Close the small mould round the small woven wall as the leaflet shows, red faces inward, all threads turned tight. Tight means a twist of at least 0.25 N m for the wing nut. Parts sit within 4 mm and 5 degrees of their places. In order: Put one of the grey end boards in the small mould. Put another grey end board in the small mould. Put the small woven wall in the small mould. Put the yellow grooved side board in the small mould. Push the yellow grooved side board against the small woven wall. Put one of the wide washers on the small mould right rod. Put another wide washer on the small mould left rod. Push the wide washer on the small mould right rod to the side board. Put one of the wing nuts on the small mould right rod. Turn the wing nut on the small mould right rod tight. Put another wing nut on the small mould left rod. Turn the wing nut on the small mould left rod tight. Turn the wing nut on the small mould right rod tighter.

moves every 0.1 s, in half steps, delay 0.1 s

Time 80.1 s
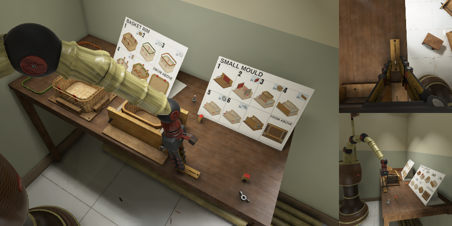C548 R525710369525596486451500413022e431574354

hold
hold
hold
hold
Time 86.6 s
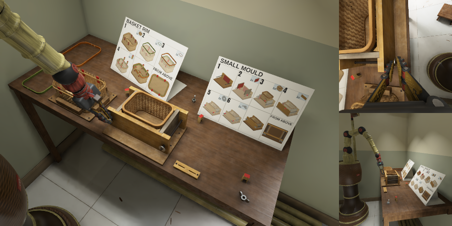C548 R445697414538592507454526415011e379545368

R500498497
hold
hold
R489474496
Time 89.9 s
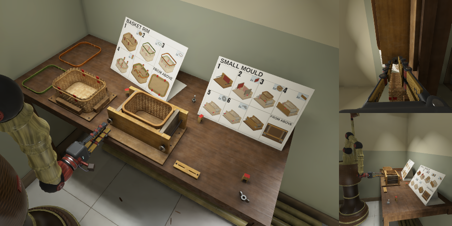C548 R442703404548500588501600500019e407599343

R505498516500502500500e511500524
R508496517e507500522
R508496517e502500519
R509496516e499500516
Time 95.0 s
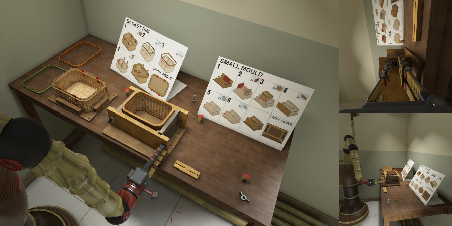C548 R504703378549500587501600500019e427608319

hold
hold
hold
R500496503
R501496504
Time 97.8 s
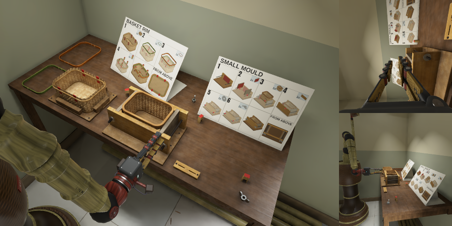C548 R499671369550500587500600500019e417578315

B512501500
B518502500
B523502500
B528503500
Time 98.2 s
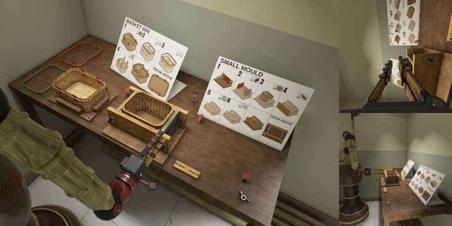C548 R502671372550500587500600500019e421578317

B533504500
B536504500
B538504500
R497496500 B539504500
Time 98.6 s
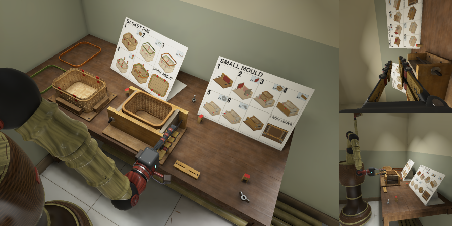C548 R514671379550500587500600500019e432578325

B540504500
B539504500
B537504500
B535504500
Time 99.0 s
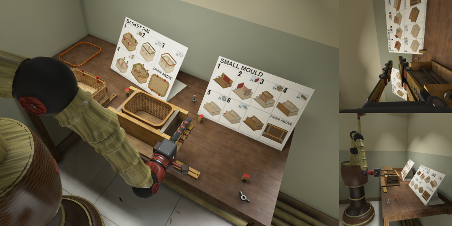C548 R528671388550500587500600500019e446578334

B531503500
B526503500
B521502500
B516502500
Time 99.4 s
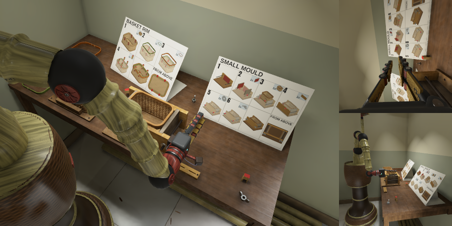C548 R540671396550500587500600500019e457578341

B510501500
hold
hold
R499496498501502502512
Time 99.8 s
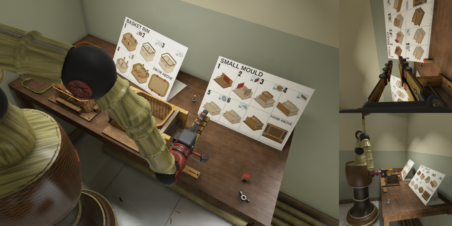C548 R544671398549500587500600500019e461578343

R512504493501508512500
R529512486501514524500
R548518471502524539500
R560522460506534551500
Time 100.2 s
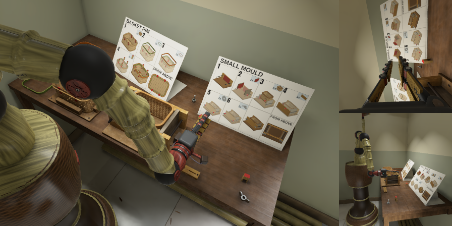C548 R545672397553502585494600501019e461577343

R564526455508540557500
R566528451507544560500
R564528449507548560500
R560526450509550558500
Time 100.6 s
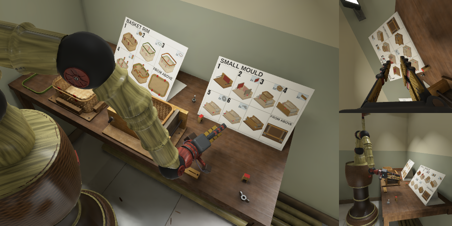C548 R561679387569525568455588514031e461570345

R556524451511554554500
R550524450510556553500
R544524449510558550500
R542518449509562546500
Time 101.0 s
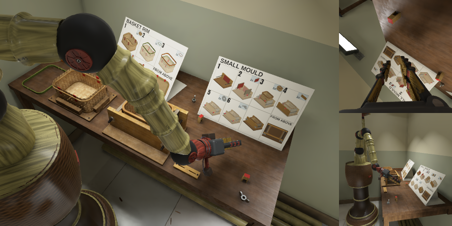C548 R574685376575550543434563542031e462563349

R536516451510564543500
R530514453510566540500
R525514454509568536500
R520512457511570534500
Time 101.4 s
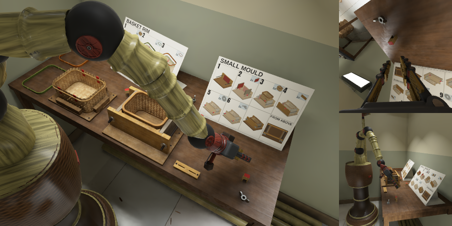C548 R582690365569571514445538574031e466561354

R513510460514572532500
R512506459514574529500
R509506458516574528500
R507508460519574526500
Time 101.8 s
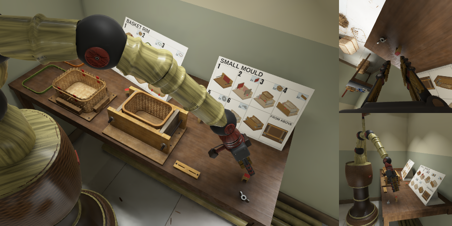C548 R586693355551585490484521597031e467570357

R504510459522574526500
R500512460524574525500
R497514462526574525500
R494518465528572524500
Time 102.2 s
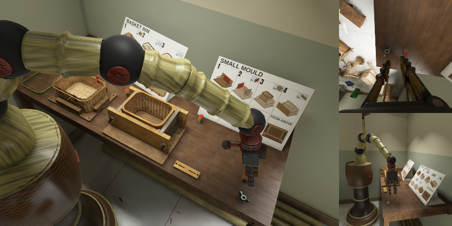C548 R588696347525595484536506593031e477580355

R492518469526562521500
R491518474520552517500
R492512483515536514500
R493506490510522507500
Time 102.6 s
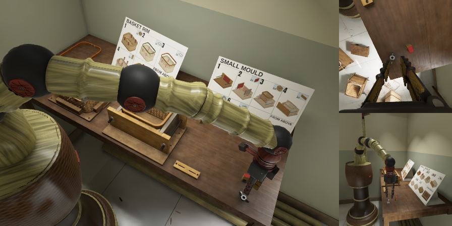C548 R587701339504600495574500567031e485593348

R496500495504512502500
hold
hold
R496496501
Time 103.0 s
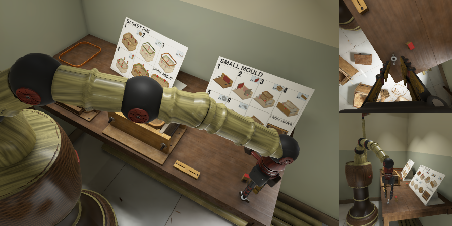C548 R587702338500600500581500558031e487597345

R496498501
R493514498
R489530496500498500500
R489540496
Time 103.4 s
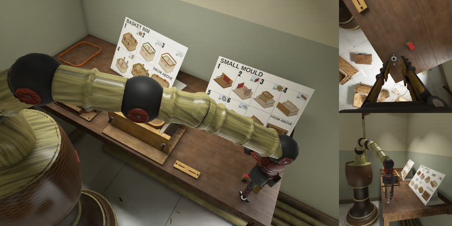C548 R586703338500600500581500558031e487597345

R493538498
R493532500
R496520501
R497506502
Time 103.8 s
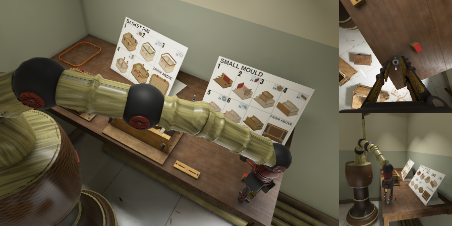C548 R585712337499600500581501559031e488602345

R496500501
hold
R496496501500500500469
hold
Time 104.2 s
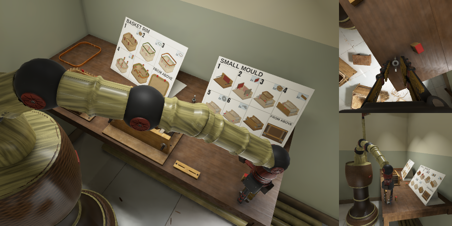C548 R585714337500600500581500559031e488603345

hold
hold
hold
hold
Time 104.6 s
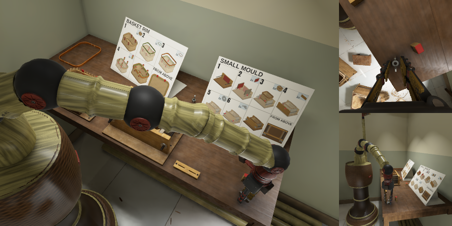C548 R585714337500600500581500559027e488603345

hold
hold
hold
hold
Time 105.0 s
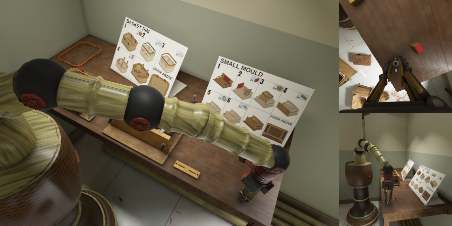C548 R585714337500600500581500559018e488603345

hold
hold
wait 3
R494472499500498500500
R491454494499490498500
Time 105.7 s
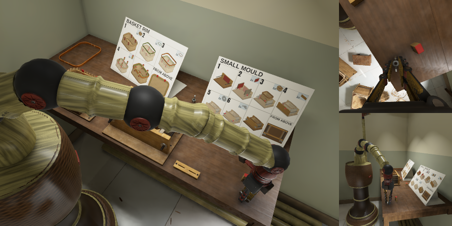C548 R585714337499600500581501559018e488603345

R482456479489466496500
R465482464481440494500
R461494454477424492500
R460496453476418491500
